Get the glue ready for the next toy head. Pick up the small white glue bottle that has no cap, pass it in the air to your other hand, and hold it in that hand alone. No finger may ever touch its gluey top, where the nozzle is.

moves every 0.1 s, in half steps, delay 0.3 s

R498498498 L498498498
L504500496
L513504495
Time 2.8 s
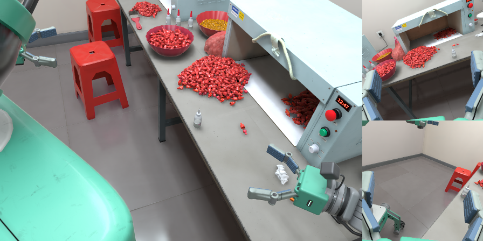C545 R547621336413507548549508587116e592563244 L421604420596507528527512405116e380516401

L531510492
L550520488
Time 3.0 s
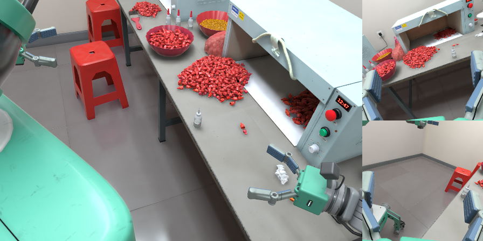C545 R547621336413507548549508587116e592563244 L421604420596507528527512405116e380516401

L568528484e527530529
R500496500 L581534481e538538535
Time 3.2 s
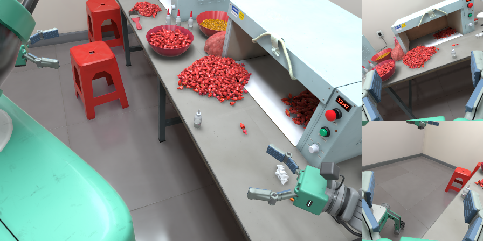C545 R547621336413507548549508587116e592563244 L424605419596507528527512405116e381517402

L589538478498500504500e547538530
L591540477495498509500e560530521
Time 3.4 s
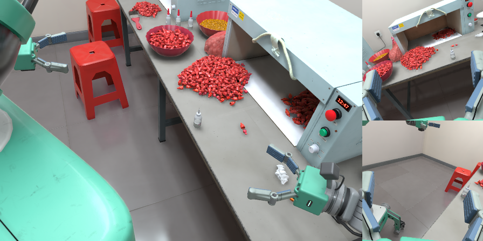C545 R547621336413507548549508587116e592563244 L430608418596507528527512405116e382519404

L591540477492496515500e573518509
L591540477489496521500e585506494
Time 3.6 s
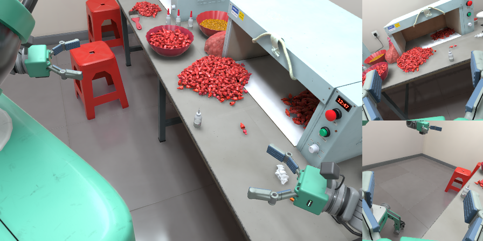C545 R548621336413507548549508587116e592563244 L440612416596507528527512405116e386523408

L591542479487496525500e591496481
L591542479487494527460e594492469
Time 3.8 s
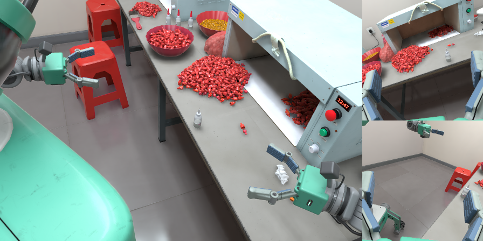C545 R547620337413507548549508587116e592563244 L450617414595512529528511405116e392526410

L589544482485494528460e595490461
L586546486485494528460e592488454
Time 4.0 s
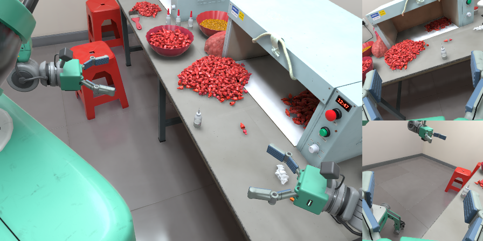C545 R548621337413507548549508587116e592563244 L460622412593520530529509405116e401527410

L586548490485494528500e586494454
L585550494485494528460e580500453
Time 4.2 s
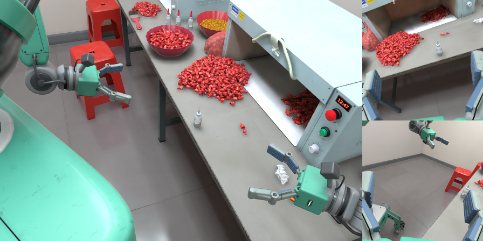C545 R548621336413507548549508587116e592563244 L470627410590531531530507405116e411527407

L583552500487494527464e575510459
L580556503487494527500e584518452
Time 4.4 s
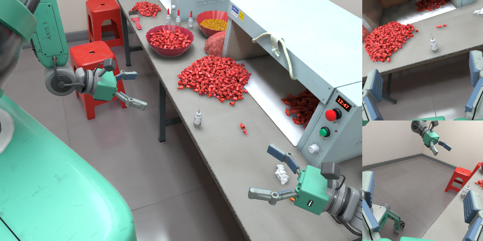C545 R548621336413507548549508587116e592563244 L480632408585542530531505405106e421526402

L572554508487494523500e587524444
L559546511490496517500e574528452
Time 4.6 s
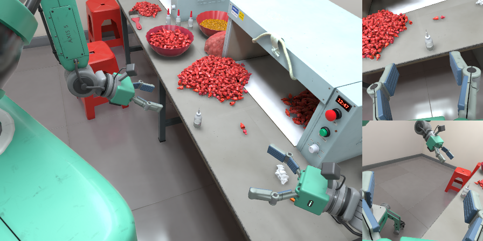C545 R548621336413507548549508587116e592563244 L490638408580553529533503406076e430526397

L539534513495498511500e550528472
L523520511497498506500
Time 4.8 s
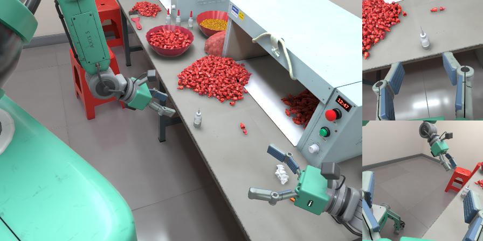C545 R548620336413507548549508587116e592563244 L499645408574562528535501406059e439528392

L509510507
hold
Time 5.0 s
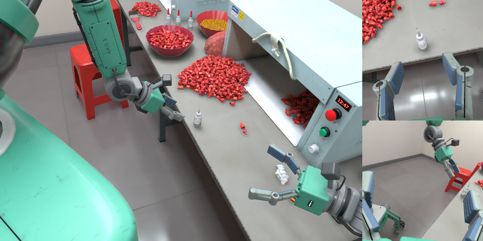C545 R548621336413507548549508587116e592563244 L505650410570567527536500407059e447531387

hold
hold
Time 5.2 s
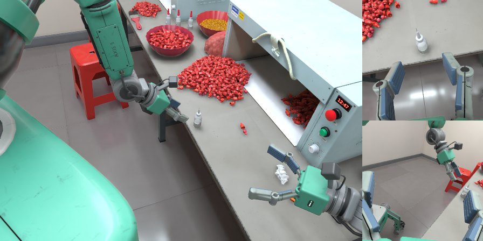C545 R548621336413507548549508587116e592563244 L508652411568568527537500407059e450533386

hold
hold
L496496500
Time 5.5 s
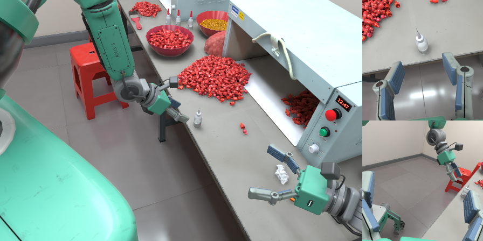C545 R548621336413507548549508587116e592563244 L508652411568568527537500407059e450534386

L496494500
hold
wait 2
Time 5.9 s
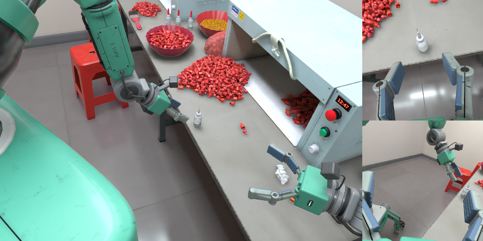C545 R548621336413507548549508587116e592563244 L507652411568568527537500407059e450534386

L502504502500500502500
L507510505
L519520508500500502500
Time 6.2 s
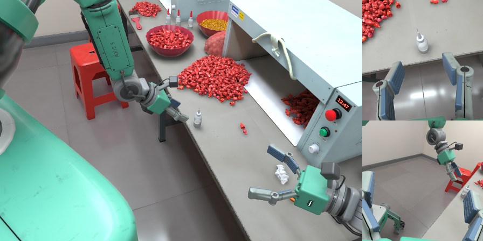C545 R548621336413507548549508587116e592563244 L507652411568568527537500407059e450533386

L531530512498500504500
L539536515497500506500
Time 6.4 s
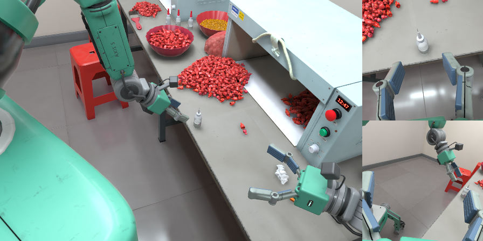C545 R548621336413507548549508587116e592563244 L508653411568568527537500407059e450534386

L542536517497500506500
L536530516500500504500
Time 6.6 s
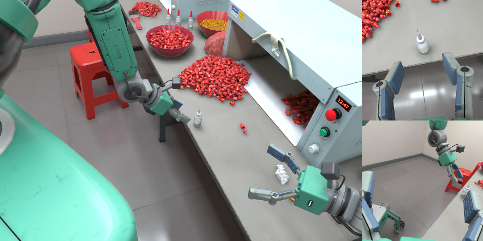C545 R548621336413507548549508587116e592563244 L510655412567569527537500407059e452536386

L529522511500500502500
L519512508
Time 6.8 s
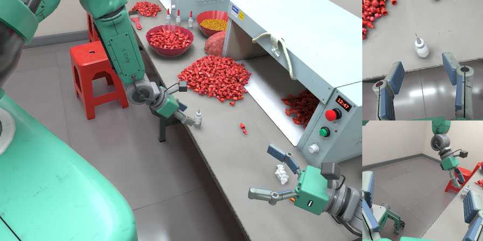C545 R548621336413507548549508587116e592563244 L514659414566571526537500407059e454540387

L511508505
L506502503
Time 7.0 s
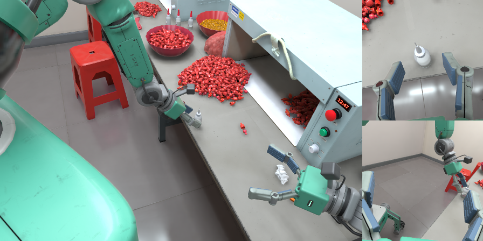C545 R548621336413507548549508587116e592563244 L519663416564572525537500407059e456545387

hold
hold
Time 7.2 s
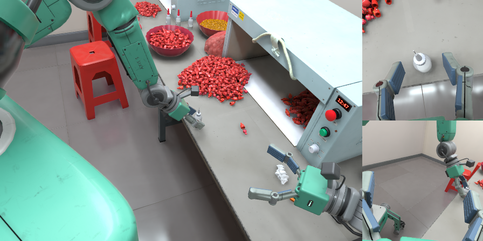C545 R548621336413507548549508587116e592563244 L522665417564573525537500407059e457547387

L498496500500500500465
hold
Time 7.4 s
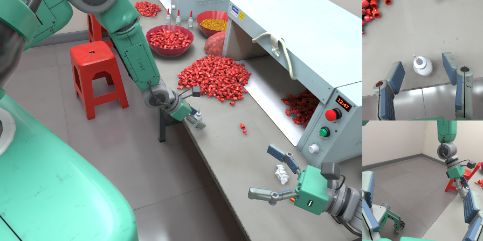C545 R548621336413507548549508587116e592563244 L523666417564572525537500407059e457549388

hold
hold
hold
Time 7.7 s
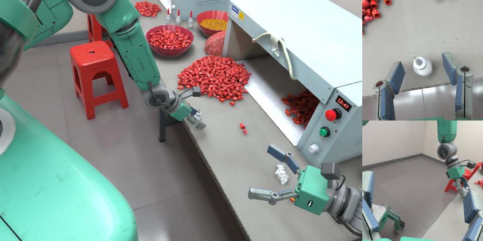C545 R548621336413507548549508587116e592563244 L523666417564572525537500407059e457548387

hold
R496498500 L496496500
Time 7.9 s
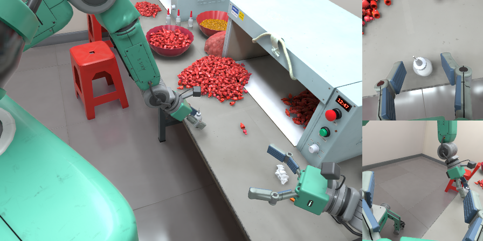C545 R548621336413507548549508587116e592563244 L523666417564573525537500407046e457548387

R495502507500502500500 L496494500
R496506518500504500500 L496488500
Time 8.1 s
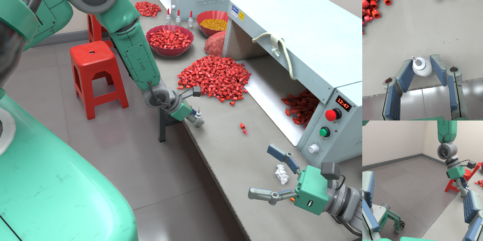C545 R548621336413507548549508587116e592563244 L523666417564573525537500407026e457548387

R496514536500508498500 L496482500
R494522554500514496500 L496474498
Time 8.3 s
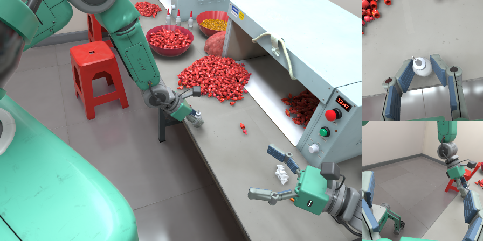C545 R548621337413507549549508587116e592563244 L522666417564573525537500407026e457548387

R492532572500522496500 L500466498
R490538581502528496460 L504458496
